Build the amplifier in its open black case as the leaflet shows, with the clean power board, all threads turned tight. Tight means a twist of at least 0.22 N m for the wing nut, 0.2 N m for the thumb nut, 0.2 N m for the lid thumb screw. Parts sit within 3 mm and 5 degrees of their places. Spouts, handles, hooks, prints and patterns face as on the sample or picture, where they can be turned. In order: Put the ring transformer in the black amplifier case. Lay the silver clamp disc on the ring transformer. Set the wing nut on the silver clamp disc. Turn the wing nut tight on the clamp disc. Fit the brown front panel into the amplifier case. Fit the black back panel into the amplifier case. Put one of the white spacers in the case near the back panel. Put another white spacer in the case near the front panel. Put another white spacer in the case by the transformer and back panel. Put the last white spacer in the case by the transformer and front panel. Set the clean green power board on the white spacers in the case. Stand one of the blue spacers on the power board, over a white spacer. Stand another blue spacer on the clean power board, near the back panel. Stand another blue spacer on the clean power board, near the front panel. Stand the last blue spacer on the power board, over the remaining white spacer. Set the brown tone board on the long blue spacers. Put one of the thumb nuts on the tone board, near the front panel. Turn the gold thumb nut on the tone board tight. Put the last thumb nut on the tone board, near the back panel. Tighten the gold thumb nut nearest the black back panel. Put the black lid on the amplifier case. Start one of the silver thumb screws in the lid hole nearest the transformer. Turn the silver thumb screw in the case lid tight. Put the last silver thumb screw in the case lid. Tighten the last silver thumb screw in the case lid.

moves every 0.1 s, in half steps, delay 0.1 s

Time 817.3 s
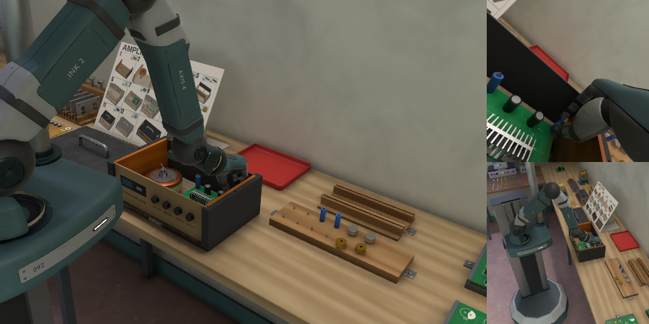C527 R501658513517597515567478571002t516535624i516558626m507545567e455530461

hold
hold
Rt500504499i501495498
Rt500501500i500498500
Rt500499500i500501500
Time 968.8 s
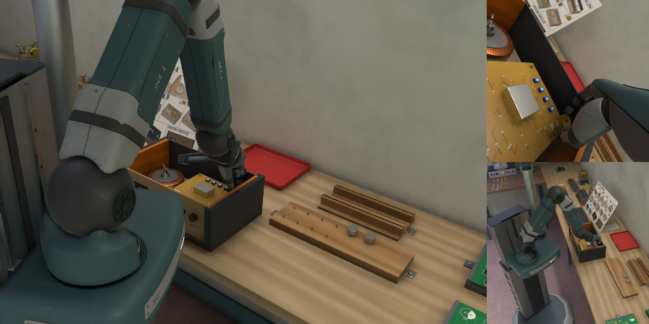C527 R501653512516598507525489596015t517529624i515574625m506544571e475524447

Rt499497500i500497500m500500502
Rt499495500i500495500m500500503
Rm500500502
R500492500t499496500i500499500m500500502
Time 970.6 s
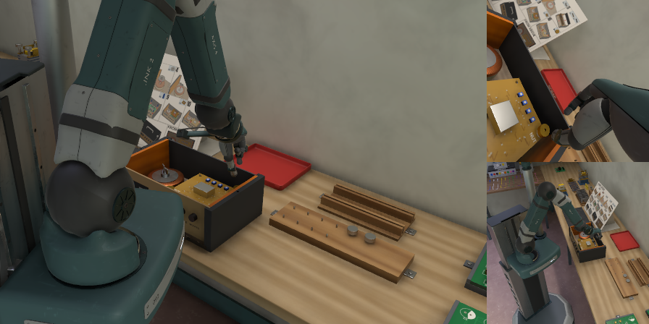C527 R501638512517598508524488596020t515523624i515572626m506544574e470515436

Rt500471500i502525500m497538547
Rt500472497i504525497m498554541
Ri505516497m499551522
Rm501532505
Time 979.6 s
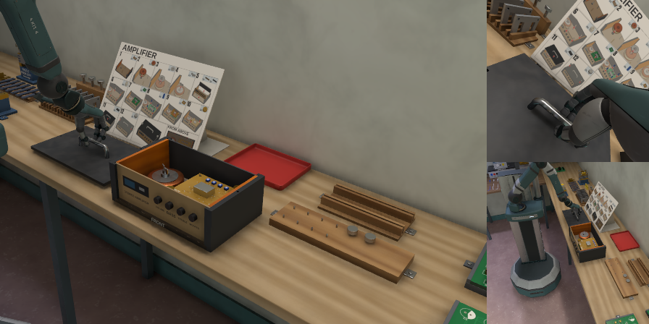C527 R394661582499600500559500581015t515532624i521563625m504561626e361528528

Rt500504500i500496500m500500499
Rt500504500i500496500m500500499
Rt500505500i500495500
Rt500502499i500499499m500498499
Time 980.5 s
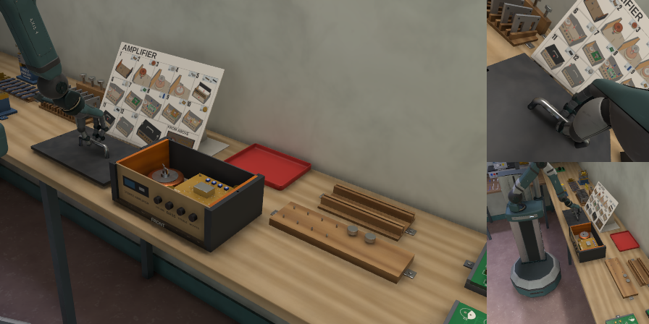C527 R394661582499600500559500581007t515537624i521558625m504559625e361528528

R500462500
R500434500
R499410499
R500398497
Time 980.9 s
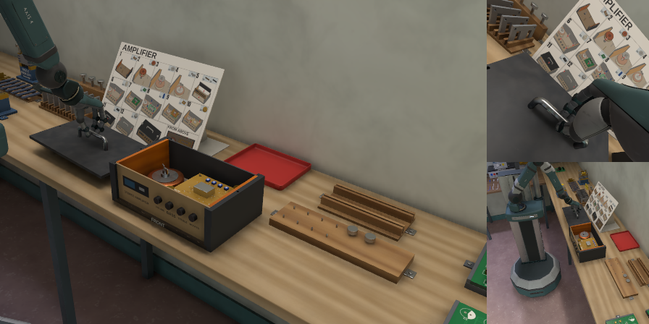C527 R394649582499600501559500581007t515537624i521558625m504559626e356520521

R499396493
R495404474500502500500
R489418453500506500500
R485448434500506500500
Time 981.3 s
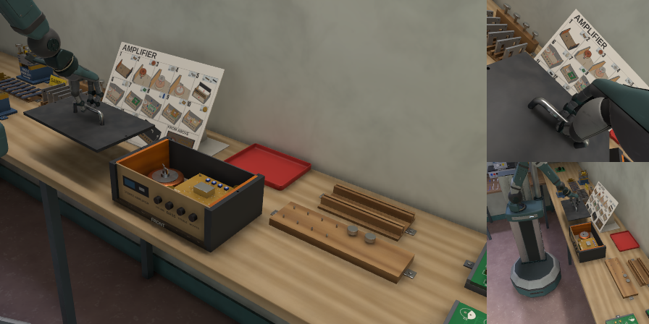C527 R393630577499600501560500580007t515537624i521558625m504559626e346509505

R484476427500508500500
R485494432499508501500
R488498437499508501500
R490498449500506500500
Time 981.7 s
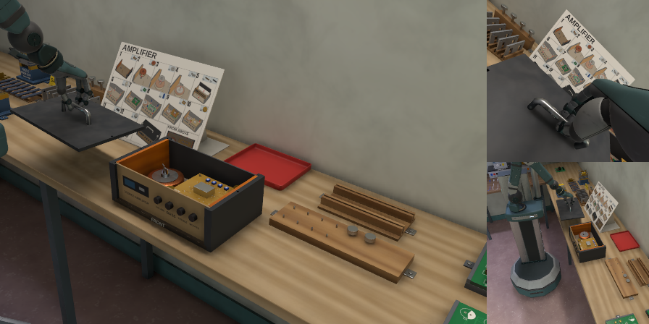C527 R389627562499600501564500576007t515537624i521558625m504559626e340505495

R493498463500504500500
R497498479
hold
hold
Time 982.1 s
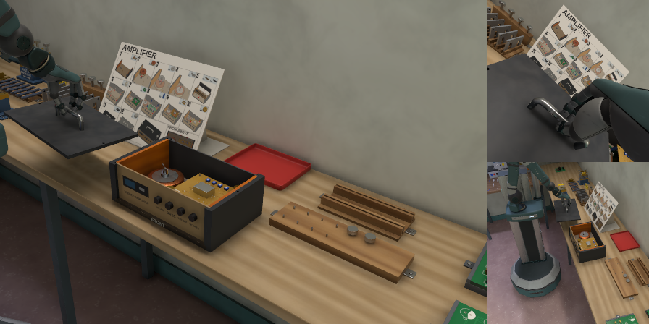C527 R388627557499600501566500575007t515537624i521558625m504559626e338504492

hold
B503500500
R500498500500500500500 B513500499
B526500498
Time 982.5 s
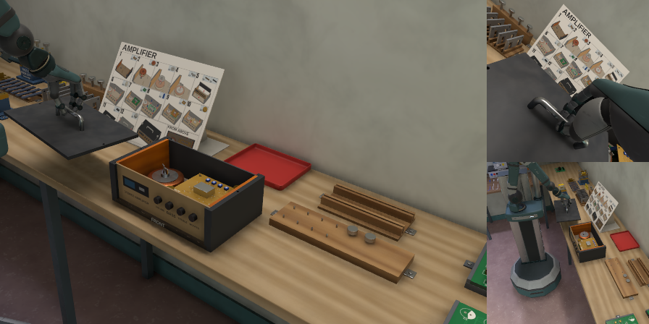C527 R389627556499600501566500575007t515537624i521558625m504559626e339504491

B539500496
B550500494
B558499493
B562499492
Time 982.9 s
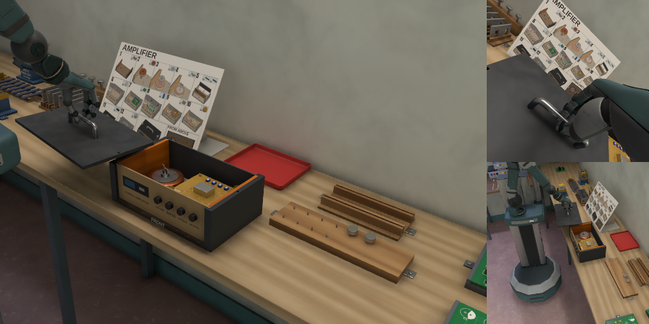C527 R405627542499600501567500574007t515537624i521558625m504559626e354504477

B563499494
R499496499 B561500496
B555500496
B546500496
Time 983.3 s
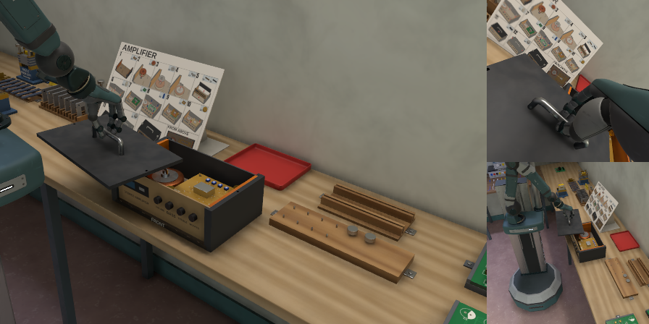C527 R425627522499600501568500573007t515537624i521558625m504559626e373504459

B535500496
B522500498
B510500500
B509500510
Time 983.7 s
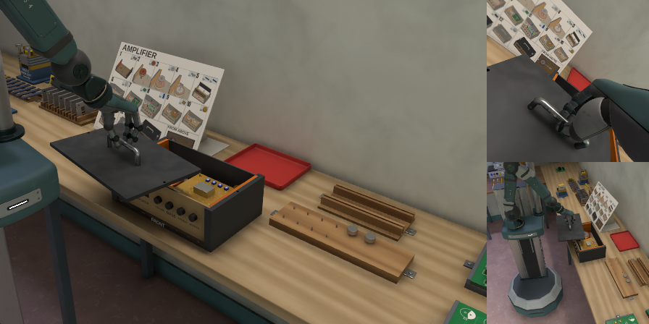C527 R434627514499600501569500573007t515537624i521558625m504559626e381504451

B519500526
R503498497 B532501544
R503498497 B543502557
B550503565
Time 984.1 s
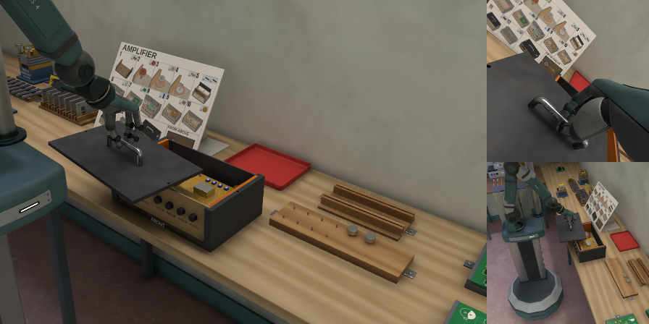C527 R434627515499600501560500580007t515537624i521558625m504559626e389504446

B553503568
B552503567
B548503561
B539502550
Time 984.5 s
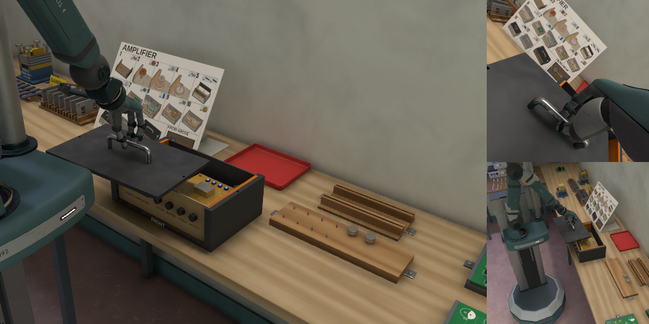C527 R437627515499600501543500590007t515537624i521558625m504559626e406504439

B528501535
B514501518
R499496499
hold
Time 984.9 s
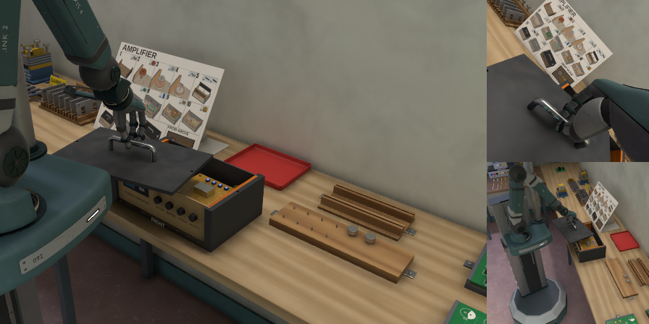C527 R438627515499600500537500593007t515537624i521558625m504559626e413504437

hold
hold
hold
hold
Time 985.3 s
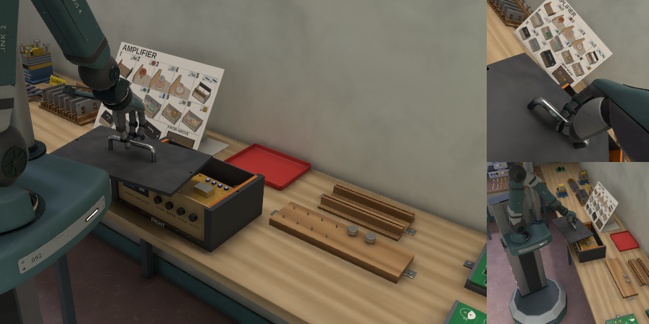C527 R438627515499600500537500593007t515537624i521558625m504559626e412504437

R515498502500504500500 B500500500
R531498504500508500500
R542498504501510499500
R546498506501510499500
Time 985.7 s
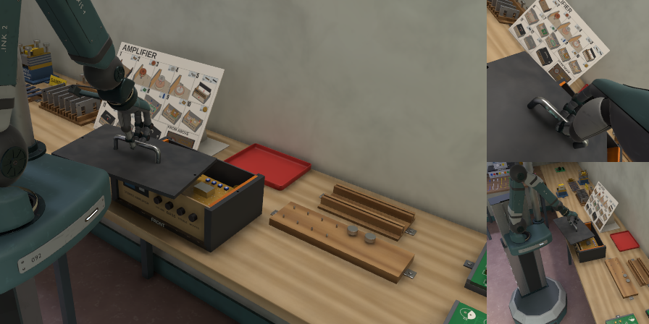C527 R443627516499600501541500591007t515537624i521558625m504559626e414505438

R549498506501512499500
R551500505500512500500
R551498505501510499500
R548498505501510499500
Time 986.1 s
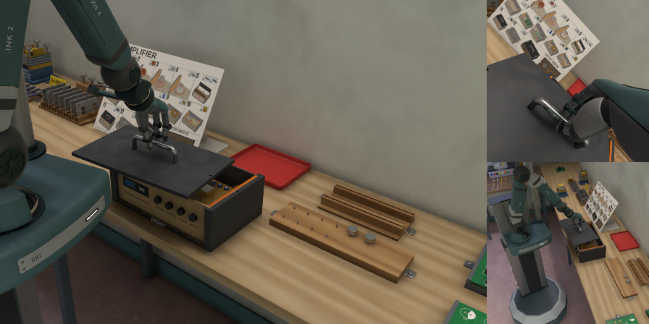C527 R454628517499600501548499587007t515537624i521558625m504559626e418506441

R549498506501510499500
R551498505501510499500
R549498506501508499500
R548500505500508500500
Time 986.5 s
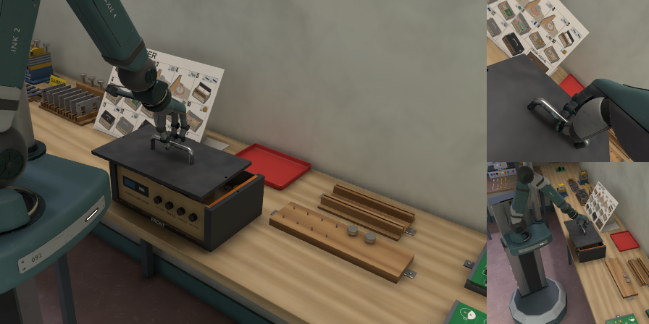C527 R464628519500600502555498584007t515537624i521558625m504559626e421507444

R538504503500508500500
R530506502
R516504499
R507498499501500499500
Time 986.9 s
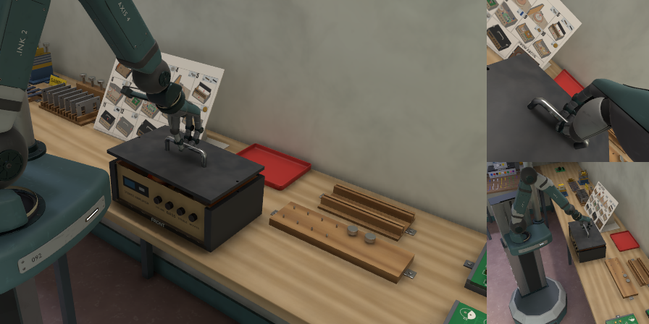C527 R470630519500600502558498582007t515537624i521558625m504559626e425509447

R501496499
hold
R499498499500500500500
R499502499
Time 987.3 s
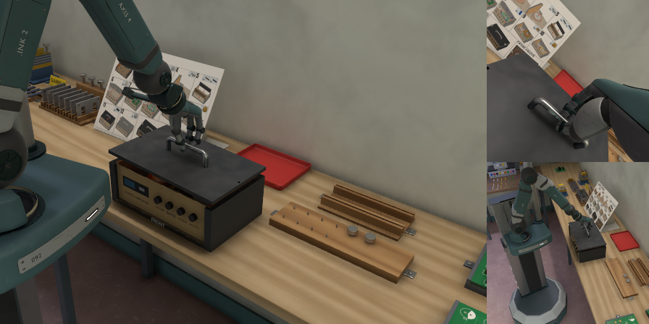C527 R470630519501600502558498582007t515537624i521558625m504559626e425509447

R497508500t501513495i500490496m500494497
R499510501
R500512500
R500512500
